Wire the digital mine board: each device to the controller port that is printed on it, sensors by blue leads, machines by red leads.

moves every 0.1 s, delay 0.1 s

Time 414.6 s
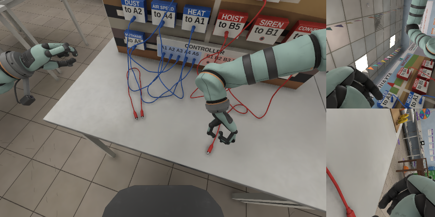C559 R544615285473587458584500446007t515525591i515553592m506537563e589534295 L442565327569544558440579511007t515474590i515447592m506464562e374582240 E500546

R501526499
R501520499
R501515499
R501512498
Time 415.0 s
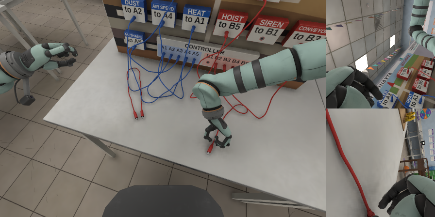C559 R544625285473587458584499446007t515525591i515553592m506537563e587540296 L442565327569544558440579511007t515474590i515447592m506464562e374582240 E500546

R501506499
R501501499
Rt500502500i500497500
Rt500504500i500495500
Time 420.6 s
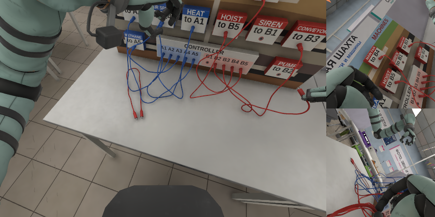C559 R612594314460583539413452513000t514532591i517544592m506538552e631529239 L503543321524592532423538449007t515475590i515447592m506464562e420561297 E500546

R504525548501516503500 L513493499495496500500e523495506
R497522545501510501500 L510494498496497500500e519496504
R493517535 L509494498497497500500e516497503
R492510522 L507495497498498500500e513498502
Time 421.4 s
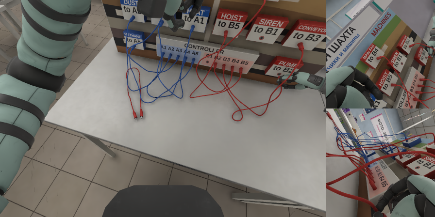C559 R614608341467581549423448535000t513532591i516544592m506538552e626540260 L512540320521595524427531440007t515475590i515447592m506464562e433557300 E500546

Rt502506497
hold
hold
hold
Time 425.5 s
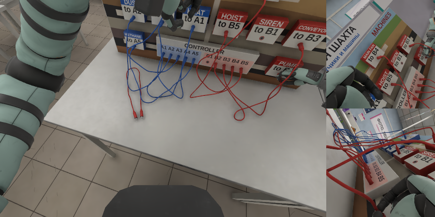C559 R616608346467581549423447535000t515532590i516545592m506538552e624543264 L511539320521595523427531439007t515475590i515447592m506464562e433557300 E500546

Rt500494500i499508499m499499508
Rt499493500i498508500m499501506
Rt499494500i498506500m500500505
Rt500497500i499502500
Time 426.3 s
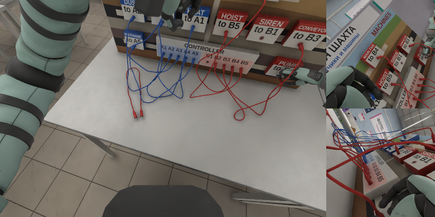C559 R617607344467581549423447535008t515525590i515554591m506537562e624543263 L511540320521595523427531439007t515475590i515447592m506464562e433557300 E500546

R509477457500492498500
R502477447500484498500
R492479447500477497500
R484481453500471495500
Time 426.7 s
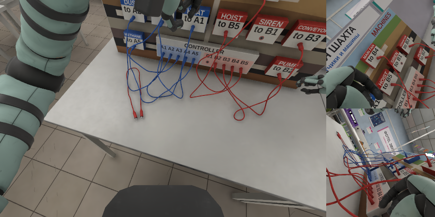C559 R618597322461582542415450517008t515525590i515554591m506537562e630534247 L511539320521595523427531439007t515475590i515447592m506464562e433557301 E500546

R480484461501468495500e499492497
R477487468501467495500e497493505
R476489474501467495500
R475490476502468496500
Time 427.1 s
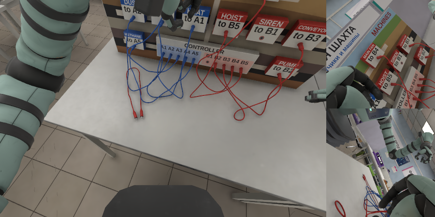C559 R610593309453584526412457479008t515525590i515554591m506537562e630531245 L511540320521595523427531439007t515475590i515447592m506464562e433558300 E500546

R475492479503468496500
R475493482504467496500
R474494484504467497500
R474494485504468498500
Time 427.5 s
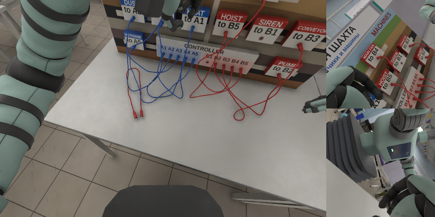C559 R600590300450586507430465438008t515525590i515554591m506537562e629529248 L511540320521595523427531439007t515475590i515447592m506464562e433558300 E500546

R475495486505468498500
R475496488505468499500e490494521
R475496489505469500500e488492523
R474497490505469500500
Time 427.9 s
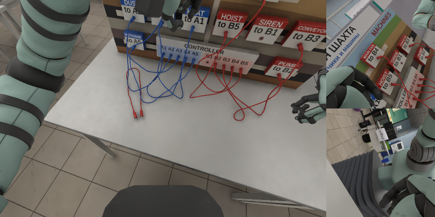C559 R589589294453588489468472410008t515525590i515554591m506537562e626527255 L511540320521595523427531439007t515475590i515447592m506464562e433558300 E500546

R474498490505469501500
R475498491505469502500
R475499492504469502500
R475499493504469503500
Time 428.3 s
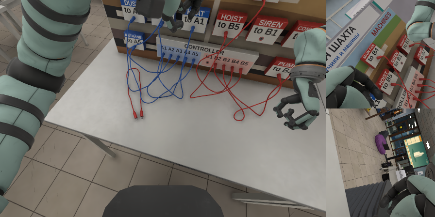C559 R579589289460588475515479403008t515525590i515554591m506537562e620524263 L511540320521595523427531439007t515475590i515447592m506464562e433558300 E500546

R475500493504470503500
R475501494504470504500
R475502495503469505500e474492525
R475503495503469505500
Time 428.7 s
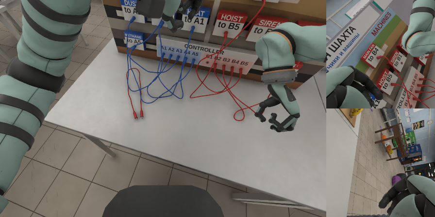C559 R568590287471588463560487421008t515525590i515554591m506537562e612522273 L511540320521595523427531439007t515475590i515447592m506464562e433558300 E500546

R475504496502470505500
R476505496501470505500
R476507496501470505500
R476510497501471505500
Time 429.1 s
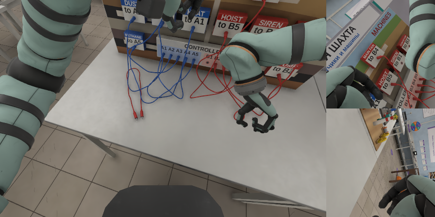C559 R558593285484587454590494458008t515525590i515554591m506537562e600519283 L511540320521595523427531439007t515475590i515447592m506464562e433558300 E500546

R480513498500475505500
R485515498500481504500
R492510499500490502500
hold
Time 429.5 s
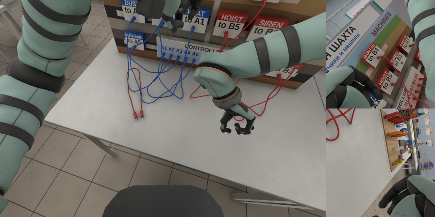C559 R551599284496587450600499491008t515525590i515554591m506537562e588521291 L511540320521595523427531439007t515475590i515447592m506464562e433558300 E500546

hold
hold
hold
hold
R500499499
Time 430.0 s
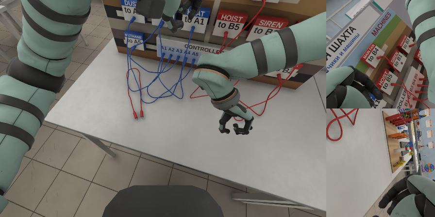C559 R550599284496587450600500491008t515525590i515554591m506537562e587521292 L511540320521595523427531439007t515475590i515447592m506464562e433558300 E500546

R501499499
R501499499
hold
hold
B502503502
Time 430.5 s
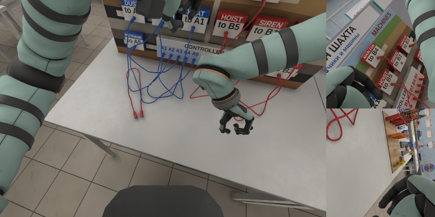C559 R551600284496587450600500491008t515525590i515554591m506537562e588521292 L511540320521595523427531439007t515475590i515447592m506464562e433558300 E500546

B507510508
B514521516
B521532523
B526540530
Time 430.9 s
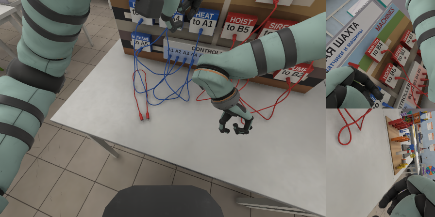C558 R549600285495587450600500491008t515525590i515554591m506537562e585522293 L510540321521595523427531439007t515475590i515447592m506464562e430558301 E500546

B530546535
B532550537
B532551537
B531549536
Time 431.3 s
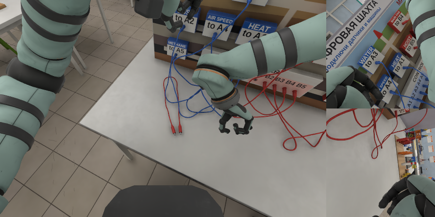C559 R551600284496586450600500491008t515525590i515554591m506537562e591521288 L511540320521595523427531439007t515475590i515447592m506464562e437558299 E500546

B529544533
B524537528
R502499498 B519528521
B512518513
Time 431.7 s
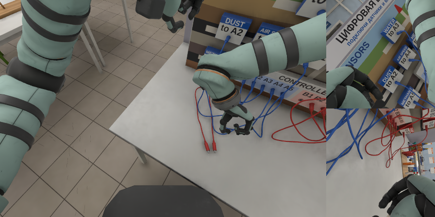C559 R551599284496586450600499491008t515525590i515554591m506537562e591521288 L512540319522595523427531439007t515475590i515447592m506464562e437557299 E500546

B505507506
hold
hold
hold
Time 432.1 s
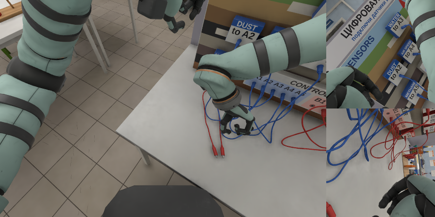C558 R551600284496587450600500491008t515525590i515554591m506537562e587521292 L512540319521595523427531439007t515475590i515447592m506464562e433557301 E500546

hold
hold
hold
hold
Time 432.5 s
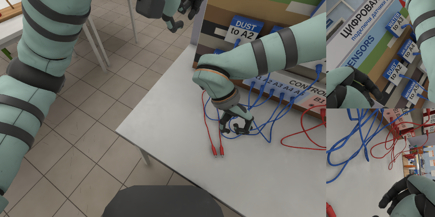C559 R551600284496586450600500491008t515525590i515554591m506537562e588521291 L511540320521595523427531439007t515475590i515447592m506464562e434558300 E500546

hold
R503515497
R505531495500501500500
R504533496
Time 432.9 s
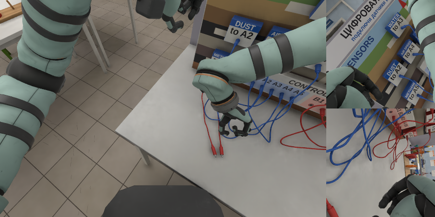C558 R552605284496586450600500491008t515525590i515554591m506537562e588523293 L511540320521595523427531439007t515475590i515447592m506464562e433558301 E500546

R501527498
R500515498
hold
hold
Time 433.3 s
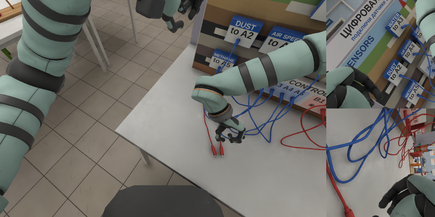C559 R552615283495586450600500490008t515525590i515554591m506537562e587532295 L511540320521595523427531439007t515475590i515447592m506464562e433558300 E500546

hold
R499512500
R499525501
R499525501
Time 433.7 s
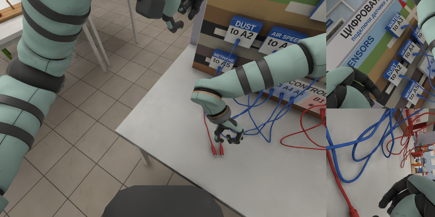C558 R552619283495586450600500490008t515525590i515554591m506537562e587534296 L511540320521595523427531439007t515475590i515447592m506464562e433558300 E500546

R499520500
R500516499
R500512499
R500505499501499501500
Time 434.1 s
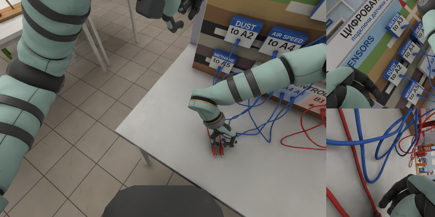C559 R552629284495586450600500490008t515525590i515554591m506537562e584543297 L511540320521595523427531439007t515475590i515447592m506464562e433558300 E500546

Rt500501500
R500500499500500500500t500505501i501496501
hold
Ri500496500
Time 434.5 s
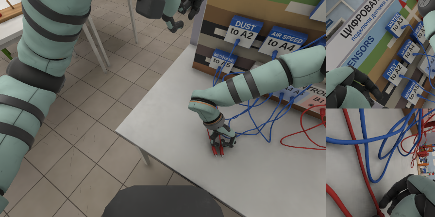C558 R552629284495587450600500491005t514527590i515552591m506537562e585543297 L511540320521595523427531439007t515475590i515447592m506464562e433558300 E500546

Ri500495500
Rt500502500
Ri501496501
Rt501503500i501496501
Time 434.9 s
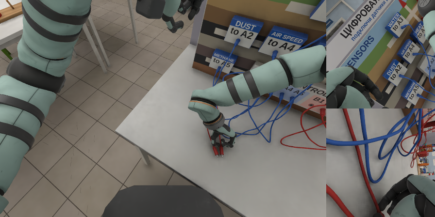C559 R552629284495587450600500491000t514530591i515548591m506537562e585542297 L511540320521595523427531439007t515475590i515447592m506464562e433558300 E500546

Rt501504500i501496501
Rt501502498i500498499
Rt501507496i500494497m500500498
Rt502511494i502490494m500500497
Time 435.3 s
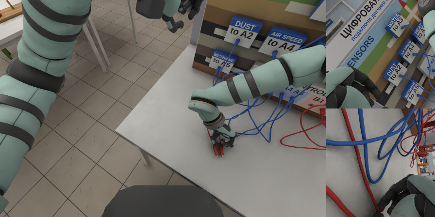C558 R552629284495587450600500491000t514531591i516546591m506537562e585542297 L511540320521595523427531439007t515475590i515447592m506464562e433558301 E500546

Rt502512494i502489494
R500496499m500500497
R500487499
R500475499t502509495i501491495m500500497
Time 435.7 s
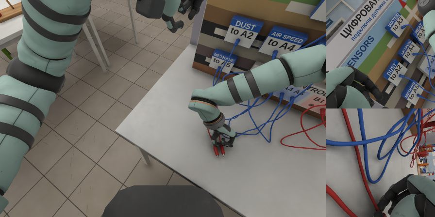C559 R552627284495587450600500491000t514532590i517545591m506537558e585541297 L511540320521595523427531439007t515475590i515447592m506464562e433558300 E500546

R499465499t501506497i500494497
R499462498t501507497i500493497m500500497
R500466498t501508496i500492496
R500476499t502510495i502491495m500500498
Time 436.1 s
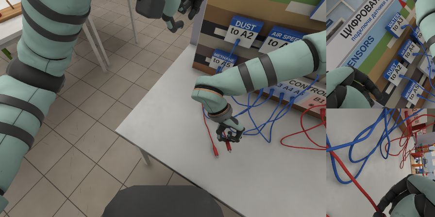C559 R552613284495587451600501491000t514532591i516545591m506537555e587532295 L511540320521595523427531439007t515475590i515447592m506464562e433558300 E500546

R500489500t502511494i502490494m500501498
R499497499t502512493i502489493
R499499499t502510494i502491494
Rt502507497i501494497
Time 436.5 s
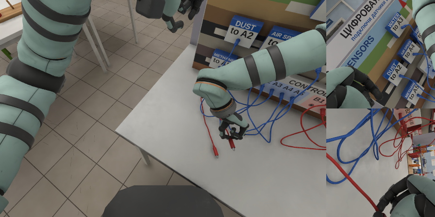C559 R552609283495587450600500491000t514532590i516545591m506538553e588528293 L511540320521595523427531439007t515475590i515447592m506464562e433558300 E500546

Rt501505497i500495497
hold
hold
R501495489501510499500 L499500500500500499500
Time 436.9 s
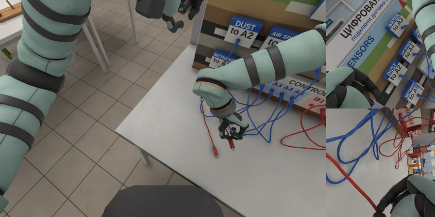C559 R552609284495587450600500491000t514532590i516545591m506538553e588528294 L511540320521595523427531439007t515475590i515447592m506464562e433558300 E500546

R503491478501521499500 L499502500500501499500
R507490474501527499500t501507497 L500503499500501498500
R511490474500530499500t502508496i502493496 L500503499500501498500
R514490476500531499500t502509496i502492496 L499504500501501498500
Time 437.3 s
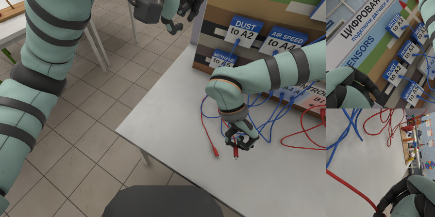C559 R555606274478588457589499454000t514532590i516545591m506538553e602530286 L511542320524594523427533440007t515475590i515447592m506464562e433561300 E500546

R516491477500532498500t502510495i501491495 L498505501501501497500
R518491478500532498500t502511494 L497506501500502496500
R521491479500531498500t502512494i498491494 L497507501500502496500
R523491480499531498500i500490493 L498508501500502496500
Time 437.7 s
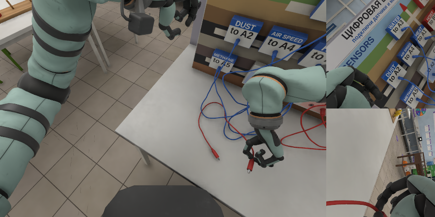C559 R561602266464589470561498421000t514532590i518545592m506538553e617531272 L511544321529593522427537442007t515475590i515447592m506464562e432566299 E500546

R525491481499531498500t503511494i501490494 L498508501500503496500
R527491483499531498500t503507496i502493496 L497508501501503496500
R528491484499531499500t502506497i501494497 L497508501501502495500
R529492486499531499500t502507496i500493496 L497509502500502495500
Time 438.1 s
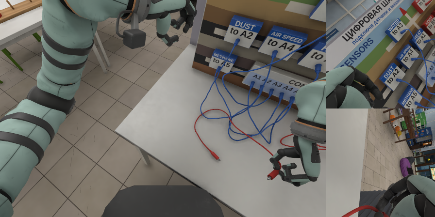C559 R573599259456589489516496401000t514532590i518545592m506538553e630528244 L510549322536591522428542445007t515475590i515447592m506464562e431574296 E500546

R530492488498531498500t502509495i499492495 L497509502500502496500
R531492491498531498500t503510495e495497446 L497509502500503496500
R532493493498530498500t503511494i501490494e492499451 L497509502500503496500
R533494495498530499500t503512494e490499459 L497508502500502496500
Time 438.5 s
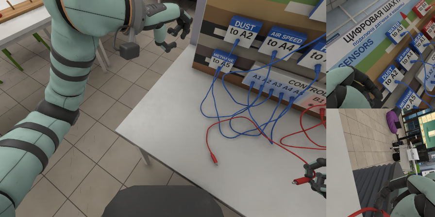C558 R589596255458590511463494407000t513533590i520544592m506538553e629526210 L509554324544588520428547448007t515475590i515447592m506464562e431585292 E500546

R534494497498531499500t503512493e489499466 L497508502500502495500
R534494500498531499500t504511494e490500473 L497508502501503495500
R533495502498531499500t504508496i501493496m500500501e492501480 L498509501501503496500
R533495506498531499500t504504498i501496498m500499502e494502485 L498508501500502496500
